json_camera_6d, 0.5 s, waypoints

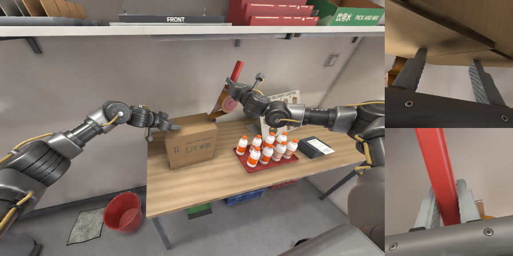R 186 -228 639, -25 -69 68, 93 3 38, 22. L -90 -16 680, 58 13 81, -69 -44 57, 57. Base. Head -17 38. Camera 661, 0 -79 -61
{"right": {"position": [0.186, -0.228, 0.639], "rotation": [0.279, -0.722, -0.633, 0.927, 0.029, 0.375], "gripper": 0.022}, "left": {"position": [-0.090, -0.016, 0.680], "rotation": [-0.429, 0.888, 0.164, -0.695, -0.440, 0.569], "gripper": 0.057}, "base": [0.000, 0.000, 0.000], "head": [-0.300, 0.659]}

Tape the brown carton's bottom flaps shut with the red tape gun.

{"right": {"position": [0.045, -0.210, 0.602], "rotation": [-0.191, -0.634, -0.749, 0.926, -0.369, 0.076], "gripper": 0.000}, "left": {"position": [-0.104, -0.027, 0.665], "rotation": [-0.418, 0.891, 0.178, -0.689, -0.439, 0.577], "gripper": 0.057}, "base": [0.000, 0.000, 0.000], "head": [-0.300, 0.659]}
